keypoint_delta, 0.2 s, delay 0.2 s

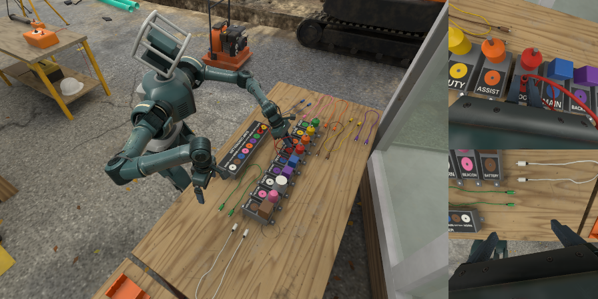R -96 753 499, 0 100 0, -31 0 -95, 110. L 294 897 842, 54 78 -33, -53 1 -85, 14. Base. Camera 988, -3 74 67, 100 4 0

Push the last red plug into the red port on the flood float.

R500500500 L497501500507500510494500488 B500500500
